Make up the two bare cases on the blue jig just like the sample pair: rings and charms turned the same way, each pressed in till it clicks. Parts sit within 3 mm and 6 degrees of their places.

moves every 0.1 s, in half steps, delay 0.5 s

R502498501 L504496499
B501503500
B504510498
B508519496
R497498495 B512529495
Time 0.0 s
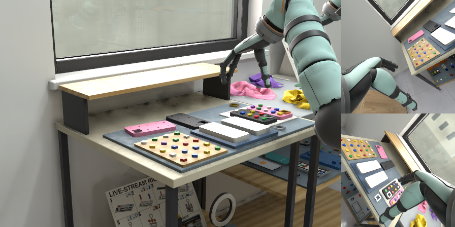C516 R604548583500600500417500556081t513490603i518589604m503590605e667521628 L542552494500600500583500444081t513510603i518411604m503410605e571554423

B516538493
B520545492
B522551491
B524556490
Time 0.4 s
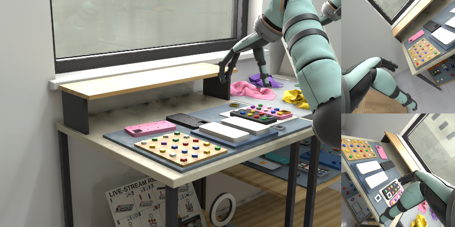C516 R601548581500600499418500557081t513490603i518589604m503590605e663521626 L539551493500600499582500443081t513510603i518411604m503410605e567554421

B525558489
L501498498 B525559489
B525559490
B524558490
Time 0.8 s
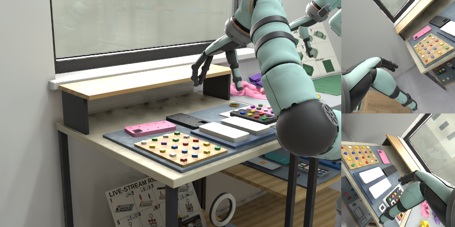C516 R584548571500600500419500559081t513490603i518589604m503590605e648521615 L520552484500600500581500442081t513510603i518411604m503410605e547554412

B523554490
B521548491
B517541493
B514533494
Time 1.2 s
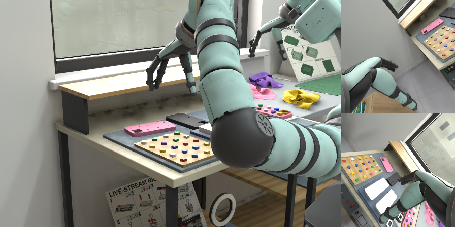C516 R559548557500600500421500562081t513490603i518589604m503590605e628521600 L492552473500600500579500439081t513510603i518411604m503410605e520554402

B511525496
B506515498
hold
hold
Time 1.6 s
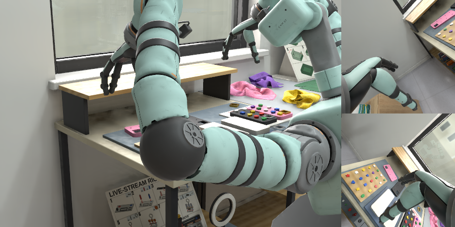C516 R542548549500600500423500564081t513490603i518589604m503590605e611521589 L472552466500600500577500437081t513510603i518411604m503410605e497553393

R507496502
hold
hold
hold
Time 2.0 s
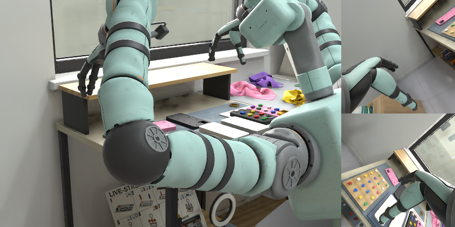C516 R537548546500600500423500564081t513490603i518589604m503590605e605521586 L466552463500600500577500436081t513510603i518411604m503410605e490553391

hold
hold
hold
R501500498498500501500
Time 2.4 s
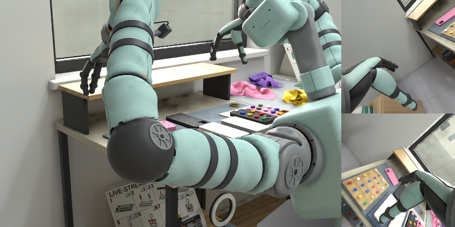C516 R537548546500600500423500564081t513490603i518589604m503590605e605521585 L467552464500600500577500436081t513510603i518411604m503410605e490554391

R498502494494500502500
R495506489486502502500e499504502
R493510483478504502500e501504504
R491510475472506503500e498508507 L504496499
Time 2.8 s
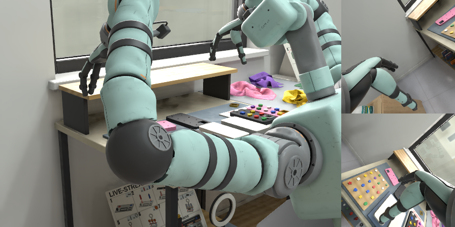C516 R538548546500600500423500564081t513490603i518589604m503590605e605521585 L467552464500600500577500436081t513510603i518411604m503410605e490554391

R489512466464508503500e498508507
R487514458453510504500e498512509
R487510450443514503500e499514511
R485504442432520500500e499516513
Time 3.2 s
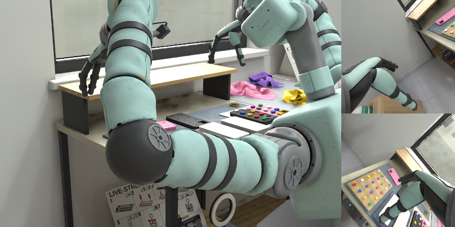C516 R536550544499599490424506565081t513490603i518589604m503590605e605522586 L467552464500600500577500436081t513510603i518411604m503410605e490554391

R483494436420528496500e499516513
R481482435411534491500e502518514
R477466438399542486500e502520514
R470448450388550476500e502522516
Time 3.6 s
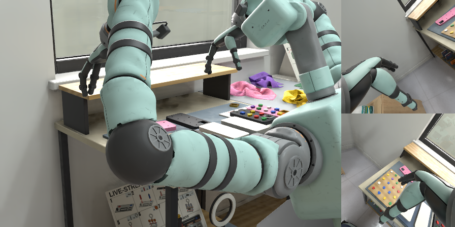C516 R532553533495590457429528565081t513490603i518589604m503590605e604524587 L467552464500600500577500436081t513510603i518411604m503410605e490554391

R460434467380556468500e500522516
R448426493373562457500e500524516
R438422525364566447500e502524516
R427430559356570441500e500526516
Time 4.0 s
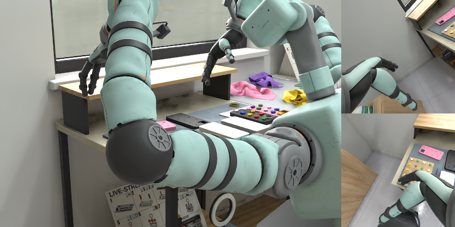C516 R527548517482545412449572547081t513490603i518589604m503590605e604526589 L467552464500600500577500436081t513510603i518411604m503410605e490554391

R422448595353570438500e502526516
R424476626349572437500
R431510651345574438500
R444540664344576442500e498526515
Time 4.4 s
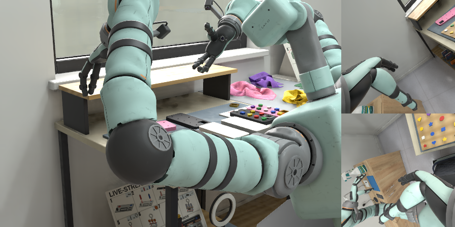C516 R511528517435465433490592463081t513490603i518589604m503590605e605530592 L467552464500600500577500436081t513510603i518411604m503410605e490554391

R460560662348578451500e492518508
R474566652353580463500e484510502
R490574635362582473500e477508500
R509582618375586480500e477504498
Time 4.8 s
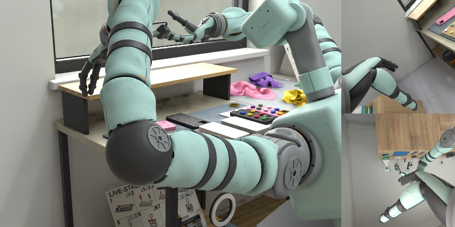C516 R493527549404482522476509403081t513490603i518589604m503590605e606535595 L467552464500600500577500436081t513510603i518411604m503410605e490554391

R529586600388590484500e474504497
R543584582401590487500e474502495
R552580565416590489500e476500494
R558570547431586489500e476504496
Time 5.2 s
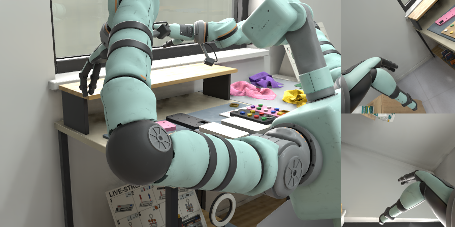C516 R489546582436555553425442469081t513490603i518589604m503590605e603537596 L467552464500600500577500436081t513510603i518411604m503410605e490554391

R561560533446582490500e476504496
R558550524458574489500e476502494
R554538517468566488500e480502495
R551530511474558488500e478504495
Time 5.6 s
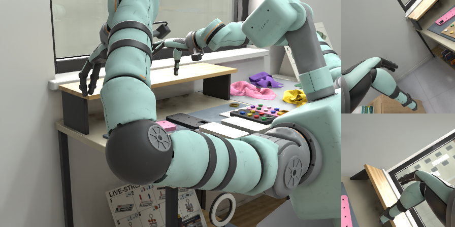C516 R499566599472592529431460561081t513490603i518589604m503590605e600538595 L467552464500600500577500436081t513510603i518411604m503410605e490554391

R545520507482550488500e482504496
R538514504489540489500e482504496
R530510504491532490500e485506498
R523506502494526493500e487504497
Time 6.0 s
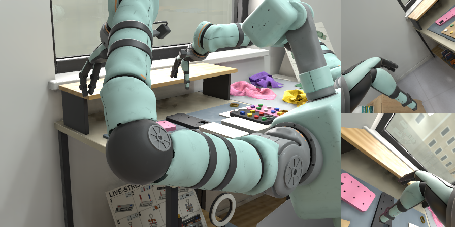C516 R512577603490599509473489596081t513490603i518589604m503590605e596538595 L467552464500600500577500436081t513510603i518411604m503410605e490554391

R517502502497518495500e491504498
R511498501
R506498498499504498500
R504498499500502500500
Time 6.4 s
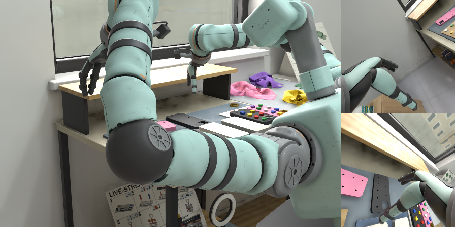C516 R519581604498600501501499600081t513490603i518589604m503590605e594539594 L467552464500600500577500436081t513510603i518411604m503410605e490554391

hold
hold
hold
hold
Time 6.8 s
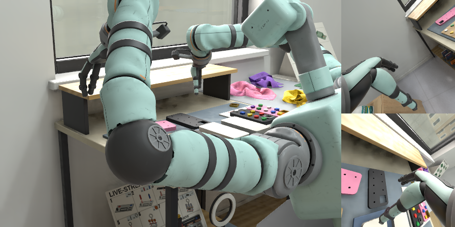C516 R521582604500600500508500600081t513490603i518589604m503590605e593538594 L467552464500600500577500436081t513510603i518411604m503410605e490554391

R504496499
R506494498
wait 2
R500496508500506500500
R496498518500512500500
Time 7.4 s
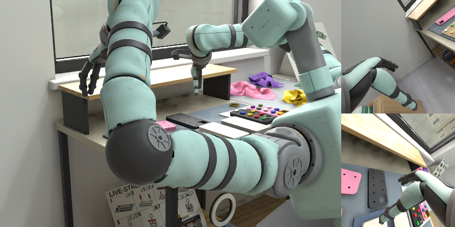C516 R521582604500600500508500600081t513490603i518589604m503590605e594538594 L467552464500600500577500436081t513510603i518411604m503410605e490554391

R491502527500518500500
R489508536500524500500
R488516539500530500500
R488524539502532501500
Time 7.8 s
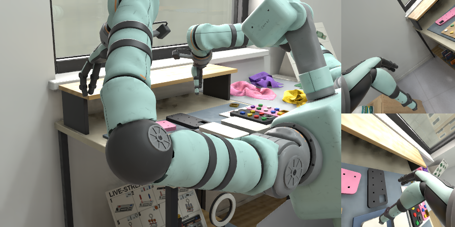C516 R521581605500600500511500599081t513490603i518589604m503590605e593538594 L467552464500600500577500436081t513510603i518411604m503410605e490554391

R490534534502532501500
R493540529502534501500
R495542522502534501500
R498546515500532500500
